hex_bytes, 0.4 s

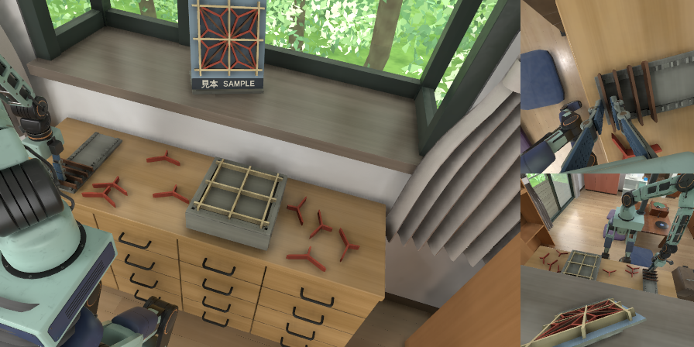R -568 892 823, -1 100 1, 26 0 97, 18. Base. Camera 934, 8 69 72, 99 -12 0

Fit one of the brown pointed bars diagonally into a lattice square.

8017FF805800800800FFF800800800
